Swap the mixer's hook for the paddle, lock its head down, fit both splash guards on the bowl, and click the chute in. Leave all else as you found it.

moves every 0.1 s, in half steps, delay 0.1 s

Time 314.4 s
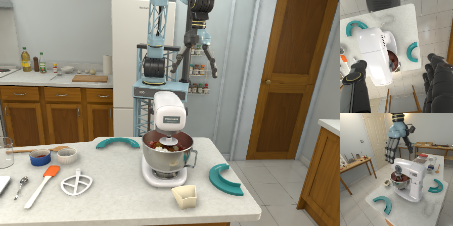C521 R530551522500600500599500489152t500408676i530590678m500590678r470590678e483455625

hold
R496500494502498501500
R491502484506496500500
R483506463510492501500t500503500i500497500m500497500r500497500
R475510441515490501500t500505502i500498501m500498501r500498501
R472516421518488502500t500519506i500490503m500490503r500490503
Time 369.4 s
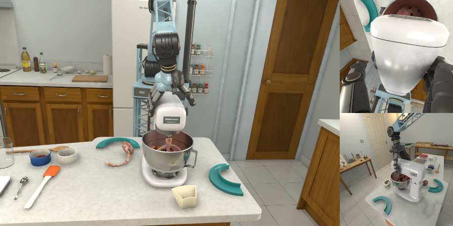C521 R507585499511593536403517485152t500407676i530591678m500590678r470591678e487478581

R499498504
R498496499
R501484490
R503468478r500498501
R504446470r500499500
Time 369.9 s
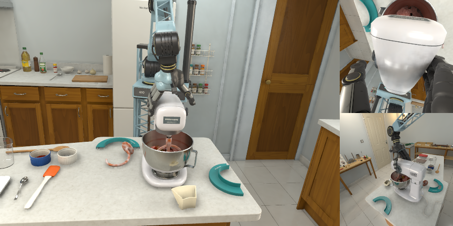C521 R507583498512593536402517487152t500407676i530591678m500590678r470590678e487478580

R507428466r500501500
R519422468t500504500i500496500m500496500r500498499
R539430471498500499500t500507500i500493500m500493500r500494500
R564448473494500500500t500510500i500490500m500490500r500491500
R590468477489502501500t500510500i500490500m500490500r500490500
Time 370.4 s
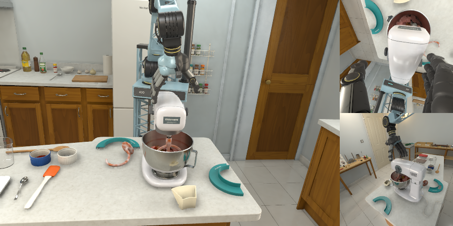C521 R513565489512593535402517488149t500413676i530585678m500585678r470585678e490480578

R605488482485502501500t500509500i500490500m500490500r500490500
R610504486483502501500t500508500i500490500m500490500r500489500
R608520487481502500500t500507500i500490500m500489500r500489500
R604538491481502500500t500506500i500489500m500489500r500489500
R597558494481502500500t500507500i500489500m500489500r500489500
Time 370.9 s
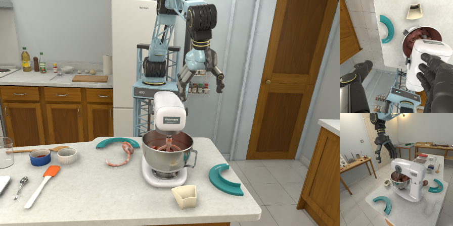C521 R540565485512597521402515487119t500425677i530569678m500568678r470568678e501481580

R587574498481502500500t500507499i500496500m500496500r500496500
R572588499482502498500t500508499i500496500m500496500r500496500
R558600503484502499500t500509500i500497500
R542608506485502499500t500501500m500497500r500497500
R529614508487502500500t500515501i500489500m500489500r500489500
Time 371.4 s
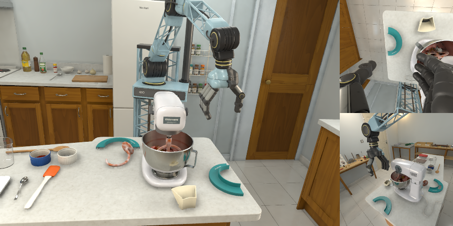C521 R560587484512599507402513486101t500436676i530560678m500560678r470560678e510483581

R518620508t500500499i500499500m500499500r500499500
R509624509t500501500i500501500m500501500r500501500
R503628509496500499500t500498499m500505500r500505500
R499630510
R492626512e507542460
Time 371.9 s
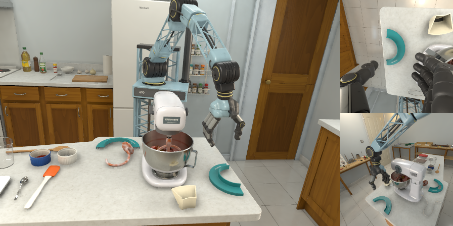C521 R564620487512599503402512486096t500439676i530558678m500558678r470558679e516491574

R488618511e505544460
R489596509e504538468
R491566508
R494534504
hold
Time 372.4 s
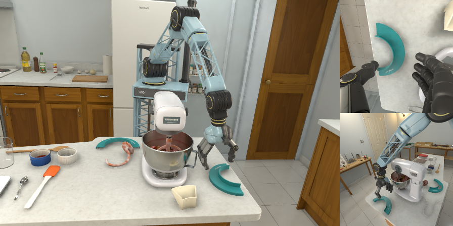C521 R562644489512599502402512486096t500439676i530558678m500559678r470559679e517500567

R498502499
R500500500
hold
hold
hold
